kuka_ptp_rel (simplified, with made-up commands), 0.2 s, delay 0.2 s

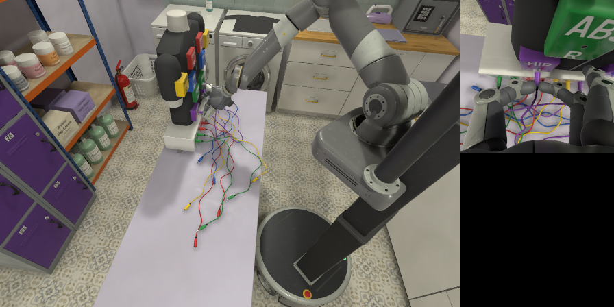R joints 16 62 41 105 49 -17 -4, 684 258 143, 46 39 -79, 73 -68 9, 4, tips 0 -15 159, 30 95 177, 0 12 161, -30 95 177. Torso joints 960. Base. Camera -99 689 887, 51 -39 -76, -58 -82 3

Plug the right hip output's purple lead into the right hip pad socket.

PTP_REL {A1 -0.31, A2 -0.15, A3 -0.22, A4 -0.25, A5 0.24, A6 0.28, A7 -0.11}
GRIP(0.0)
